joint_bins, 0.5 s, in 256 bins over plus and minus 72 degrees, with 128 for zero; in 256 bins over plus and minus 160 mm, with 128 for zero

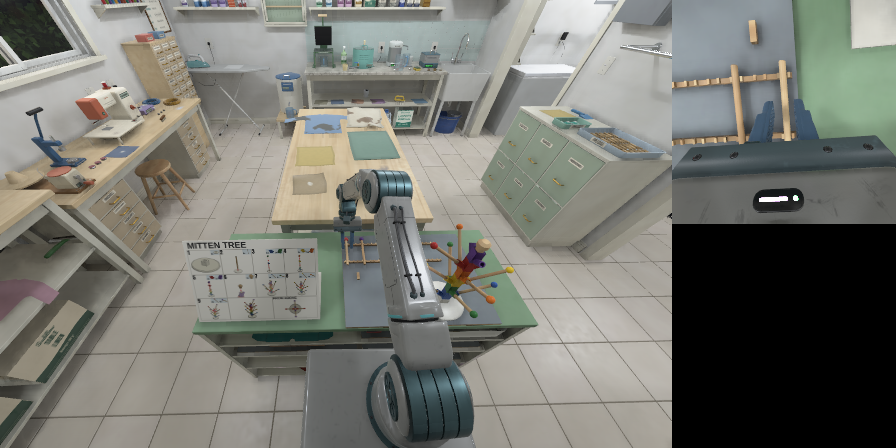R joints -4 63 9 72 -5 71 12, 589 97 868, -42 -2 -91, -2 100 -1, 24. Torso joints 592. Base. Camera 4 150 1605, 69 -1 -72, -1 -100 0

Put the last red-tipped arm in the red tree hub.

128 134 127 127 128 123 128 55 128 128 128 128
